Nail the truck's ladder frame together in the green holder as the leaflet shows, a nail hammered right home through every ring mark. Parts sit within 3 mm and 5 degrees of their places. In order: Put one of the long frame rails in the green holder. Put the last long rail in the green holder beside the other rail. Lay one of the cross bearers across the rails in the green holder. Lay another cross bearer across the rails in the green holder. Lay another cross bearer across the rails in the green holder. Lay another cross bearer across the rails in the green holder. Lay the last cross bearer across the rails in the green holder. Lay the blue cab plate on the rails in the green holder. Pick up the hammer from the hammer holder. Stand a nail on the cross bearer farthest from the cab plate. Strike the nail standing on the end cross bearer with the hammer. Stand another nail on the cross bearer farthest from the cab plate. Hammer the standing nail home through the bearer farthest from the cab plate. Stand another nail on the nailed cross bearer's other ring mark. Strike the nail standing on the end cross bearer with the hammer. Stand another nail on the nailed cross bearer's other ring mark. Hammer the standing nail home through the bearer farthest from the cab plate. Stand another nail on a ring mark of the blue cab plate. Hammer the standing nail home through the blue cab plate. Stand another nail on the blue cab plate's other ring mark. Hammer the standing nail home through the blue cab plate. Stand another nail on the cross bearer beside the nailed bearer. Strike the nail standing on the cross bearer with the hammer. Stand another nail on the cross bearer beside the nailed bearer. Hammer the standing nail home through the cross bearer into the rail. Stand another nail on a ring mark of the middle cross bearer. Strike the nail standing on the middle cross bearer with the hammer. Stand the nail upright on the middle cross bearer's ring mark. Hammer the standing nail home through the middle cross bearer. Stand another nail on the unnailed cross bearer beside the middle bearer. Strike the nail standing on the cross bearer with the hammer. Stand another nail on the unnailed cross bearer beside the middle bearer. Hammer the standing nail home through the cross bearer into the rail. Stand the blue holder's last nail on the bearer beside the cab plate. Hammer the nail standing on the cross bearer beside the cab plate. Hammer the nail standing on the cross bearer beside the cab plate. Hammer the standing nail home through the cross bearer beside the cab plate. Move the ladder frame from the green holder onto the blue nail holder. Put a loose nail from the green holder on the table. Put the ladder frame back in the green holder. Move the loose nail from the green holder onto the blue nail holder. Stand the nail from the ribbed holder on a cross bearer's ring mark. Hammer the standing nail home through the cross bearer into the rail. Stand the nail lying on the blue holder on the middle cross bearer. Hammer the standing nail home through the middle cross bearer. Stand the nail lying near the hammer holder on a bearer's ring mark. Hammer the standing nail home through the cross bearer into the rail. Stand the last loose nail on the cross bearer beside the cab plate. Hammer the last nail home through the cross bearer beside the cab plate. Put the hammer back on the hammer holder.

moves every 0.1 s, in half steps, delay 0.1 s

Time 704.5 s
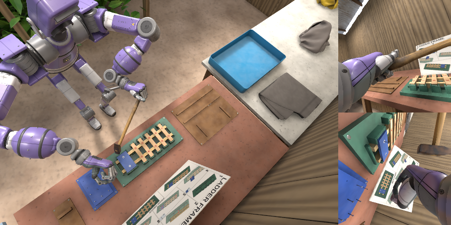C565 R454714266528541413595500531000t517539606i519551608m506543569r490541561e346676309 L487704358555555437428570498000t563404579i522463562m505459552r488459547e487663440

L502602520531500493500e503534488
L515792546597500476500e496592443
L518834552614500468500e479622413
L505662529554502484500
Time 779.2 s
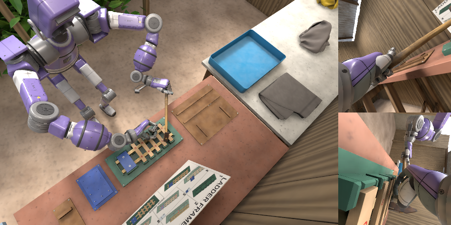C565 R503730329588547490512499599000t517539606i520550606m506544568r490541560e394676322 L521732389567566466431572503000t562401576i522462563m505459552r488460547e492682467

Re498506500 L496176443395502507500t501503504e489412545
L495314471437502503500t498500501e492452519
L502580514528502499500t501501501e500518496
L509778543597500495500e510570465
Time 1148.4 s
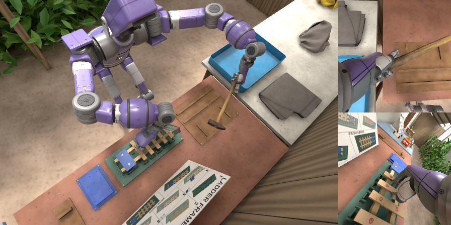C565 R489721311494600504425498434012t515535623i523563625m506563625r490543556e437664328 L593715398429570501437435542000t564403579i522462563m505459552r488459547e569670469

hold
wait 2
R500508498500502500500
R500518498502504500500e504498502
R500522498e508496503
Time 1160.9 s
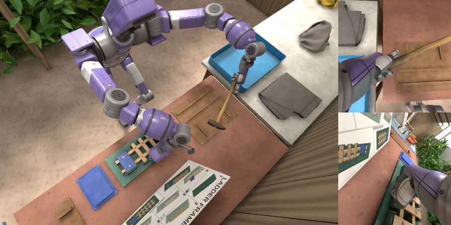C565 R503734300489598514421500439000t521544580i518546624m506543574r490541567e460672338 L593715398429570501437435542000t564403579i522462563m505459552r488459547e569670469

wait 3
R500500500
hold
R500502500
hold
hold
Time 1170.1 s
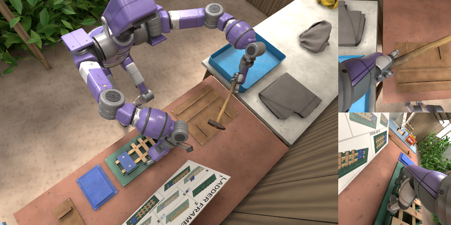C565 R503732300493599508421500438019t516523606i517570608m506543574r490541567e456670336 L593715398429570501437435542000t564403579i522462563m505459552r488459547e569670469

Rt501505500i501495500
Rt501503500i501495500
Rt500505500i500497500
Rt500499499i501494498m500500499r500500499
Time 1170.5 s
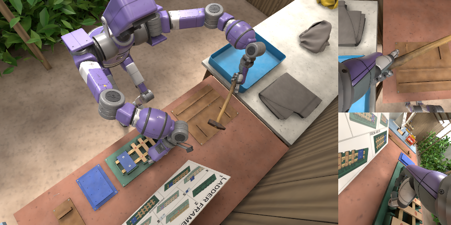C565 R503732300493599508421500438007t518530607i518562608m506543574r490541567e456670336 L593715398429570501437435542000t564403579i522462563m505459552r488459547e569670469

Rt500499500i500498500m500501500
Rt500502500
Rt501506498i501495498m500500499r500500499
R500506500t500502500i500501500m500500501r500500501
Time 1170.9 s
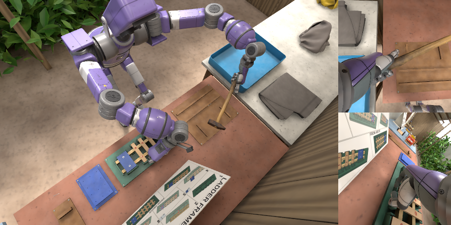C565 R503732300493599508421500439004t518532606i518559608m506544574r490541566e456670336 L593715398429570501437435542000t564403579i522462563m505459552r488459547e569670469

R500510500r500500501
R500512500t499500501i499503501m500500501
R500512500
R500512502
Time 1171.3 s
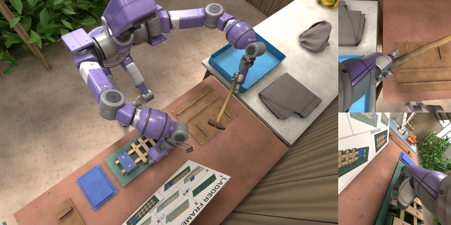C565 R503734300493599508421500438002t518534606i518560608m506544575r490541566e457672336 L593715398429570501437435542000t564403579i522462563m505459552r488459547e569670469

R500510502
R500510500e500500502
R500510500e504498502
R500510500
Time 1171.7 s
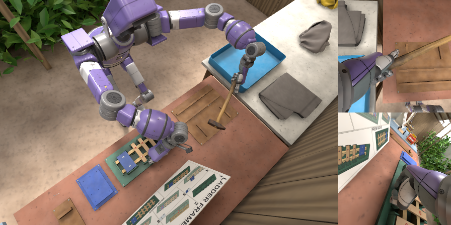C565 R503736300493599508421500438002t517535606i518560608m506544575r490541566e457672336 L593715398429570501437435542000t564403579i522462563m505459552r488459547e569670469

R500512502
R500512502
R500500500
hold
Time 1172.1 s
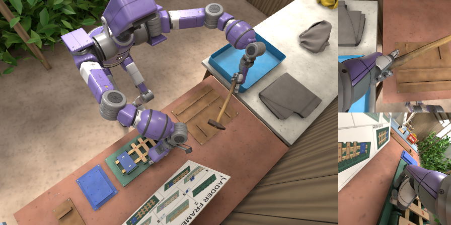C565 R503738300493599508421499438002t517535606i518560608m506544574r490541566e457673336 L593715398429570501437435542000t564403579i522462563m505459552r488459547e569670469

hold
hold
hold
hold
R500480500
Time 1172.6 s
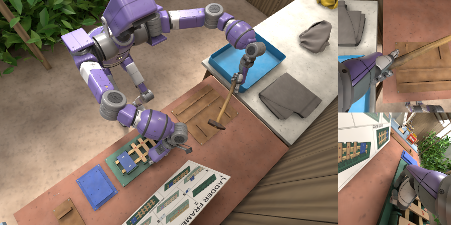C565 R503738300493599508421500438002t517535606i518560608m506544574r490541566e457673336 L593715398429570501437435542000t564403579i522462563m505459552r488459547e569670469

R498460500500498500500
R496456502498488498500
R494470501498476498500
R492480499500468498500
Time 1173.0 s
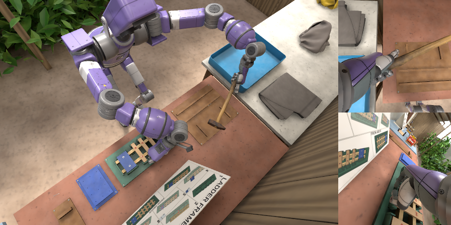C565 R502731300493600507425500434002t517535606i518560608m506544574r490541566e453667334 L593715398429570501437435542000t564403579i522462563m505459552r488459547e569670469

R490488499500464498500
R490490499498462496500e457472485
R490492501498462496500
R490494501500462496500
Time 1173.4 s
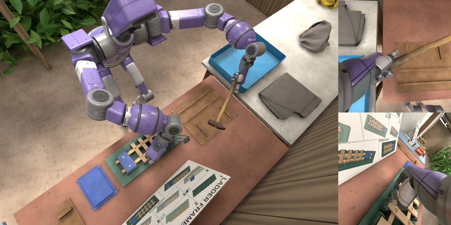C565 R501728299494600505446501416002t517535606i518560608m506544574r490541566e443662331 L593715398429570501437435542000t564403579i522462563m505459552r488459547e569670469

R490494499500464496500
R490494499500464496500
R490494501500462496500
R490494499498462496500
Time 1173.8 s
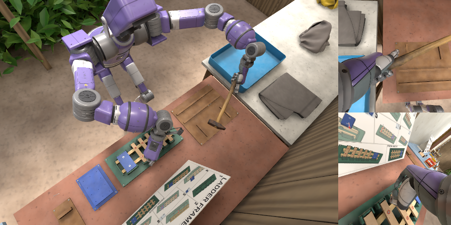C565 R499727299495600503471502404002t517535606i518560608m506544574r490541566e433660328 L593715398429570501437435542000t564403579i522462563m505459552r488459547e569670469

R490494499498464498500e454488495
R490494499500462498500
R490496499502462496500
R490496499500462496500
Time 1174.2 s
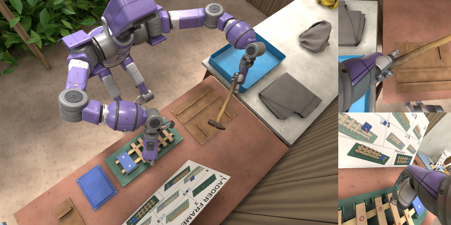C565 R497726299496600502500502400002t517535606i518560608m506544574r490541566e423659327 L593715398429570501437435542000t564403579i522462563m505459552r488459547e569670469

R490496499500464496500
R490496499502464496500
R490496499502462496500
R490496499502462496500e456504501
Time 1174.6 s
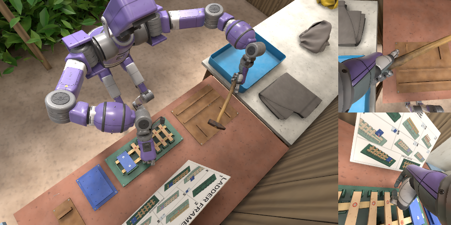C565 R495725299499600502527502404002t517535606i518560608m506544574r490541566e412661326 L593715398429570501437435542000t564403579i522462563m505459552r488459547e569670469

R490498499502462496500e455502503
R490498499502464496500
R490498497502464496500
R490498497502462496500
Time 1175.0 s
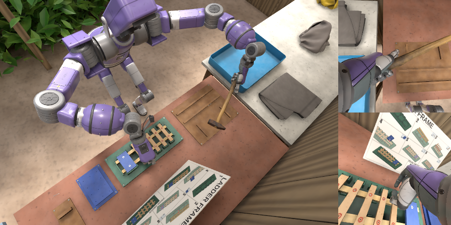C565 R493724299500600503553503415002t517535606i518560608m506544574r490541566e404662326 L593715398429570501437435542000t564403579i522462563m505459552r488459547e569670469

R490498499502462496500
R490498499504462496500
R490500499504462496500
R490500497502462496500
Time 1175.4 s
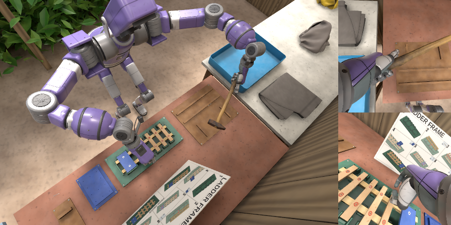C565 R491724298502600506575503434002t517535606i518560608m506544574r490541566e397665327 L593715398429570501437435542000t564403579i522462563m505459552r488459547e569670469

R490500497502462496500
R492498499504462498500e492506501
R492498499504462498500
R492500499502462498500
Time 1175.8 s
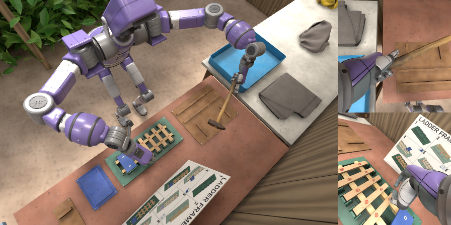C565 R489723298501600509591502458002t517535606i518560608m506544574r490541566e395668327 L593715398429570501437435542000t564403579i522462563m505459552r488459547e569669469

R490502499502462498500
R490500497504462496500
R492500497504462496500
R492500497504464498500
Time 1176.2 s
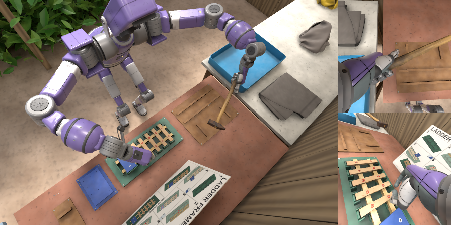C565 R487724297501599512599501485002t517535606i518560608m506544574r490541566e397672326 L593715398429570501437435542000t564403579i522462563m505459552r488459547e569669469

R492500499502466498500
R494500499502472498500
R496500500502482498500
R498500500500490500500
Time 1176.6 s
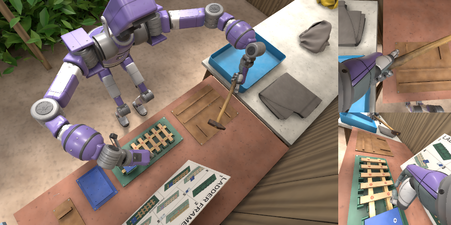C565 R485724297499599514600500507002t517535606i518560608m506544574r490541566e400675325 L593715398429570501437435542000t564403579i522462563m505459552r488459547e569669469

hold
R500500500500500500500
hold
hold
B499498503
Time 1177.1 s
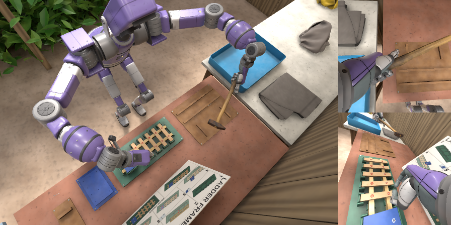C565 R485724297499599514599499510002t517535606i518560608m506544574r490541566e400675325 L593715398429570501437435542000t564403579i522462563m505459552r488459547e569669469

B499494507
B498489512
R498500500 B497485517
B496481522
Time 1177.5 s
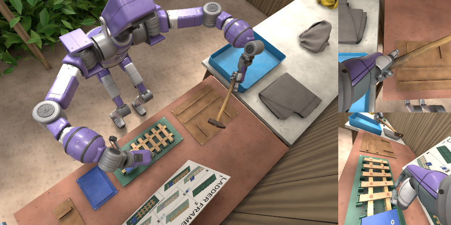C565 R487724297499599514599500514002t517535606i518560608m506544574r490541566e401675322 L591715401429570499435435540000t564403579i522462563m505459552r488459547e564669472

B495477526
B494473531
B494471534
B493468537
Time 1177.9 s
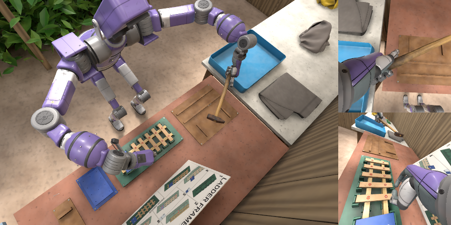C565 R490724297497599514597500522002t517535606i518560608m506544574r490541566e402675314 L584715410429570492432435534000t564403579i522462563m505459552r488459547e551669478

B493466539
B493464541
B493462544
B493462544
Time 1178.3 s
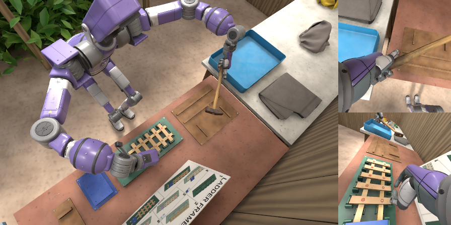C565 R494724297496599513594500534002t517535606i518560608m506544574r490541566e405675303 L574715421431570483428435525000t564403579i522462563m505459552r488459547e533669484

B493463544
B493463543
B492462544
B492464542
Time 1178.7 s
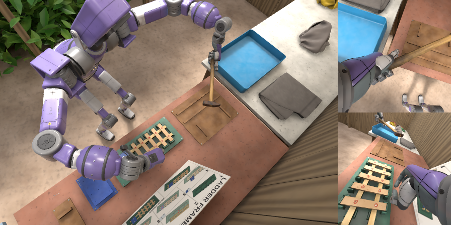C565 R499724298494599512589500546002t517535606i518560608m506544574r490541566e410675292 L562715431433570475426435515000t564403579i522462563m505459552r488459547e513669488

B493466540
B494468538
B494471534
B495473531
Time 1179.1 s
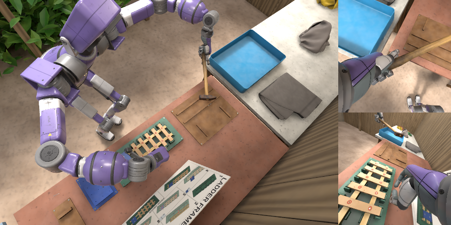C565 R503724299493599512583500556002t517535606i518560608m506544574r490541566e415675283 L550715439437570467424435507000t564403579i522462563m505459552r488459547e495669490

B495477526
B496481521
B497485517
B498490513
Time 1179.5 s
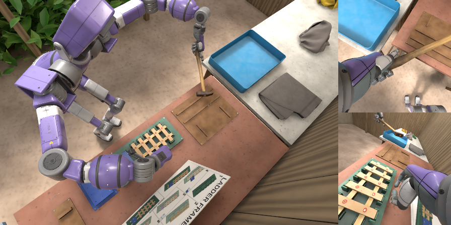C565 R506724300492599511579499562002t517535606i518560608m506544574r490541566e419675277 L543715442439570463424435501000t564403579i522462563m505459552r488459547e484669490

B498495507
hold
hold
hold
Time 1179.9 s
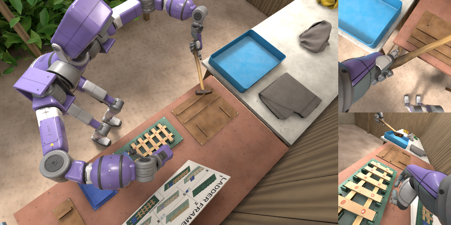C565 R506724300492599511578499563002t517535606i518560608m506544574r490541566e420675277 L541715443440570462424435500000t564403579i522462563m505459552r488459547e482669490

hold
hold
R494520495 Le500508502
R489540493502500502500
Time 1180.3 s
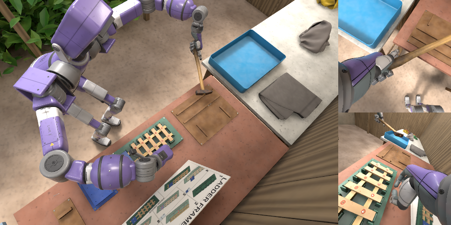C565 R506725300492599511578499563002t517535606i518560608m506544574r490541566e419676277 L542715443440570462424435500000t564403579i522462563m505459552r488459547e482670490

R487546493
R490538495
R492540497502498502500
R498536500
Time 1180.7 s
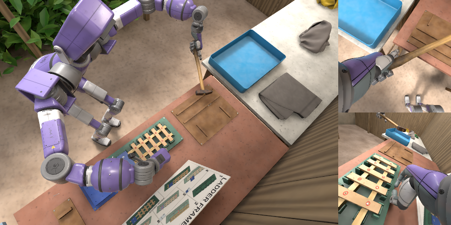C565 R503734299490599512578500563002t517535606i518560608m506544574r490541566e418681276 L541715443440570462424435500000t564403579i522462563m505459552r488459547e482670490

R500528502500500500500e500504502
R498522502 Le500504500
hold
R498506500
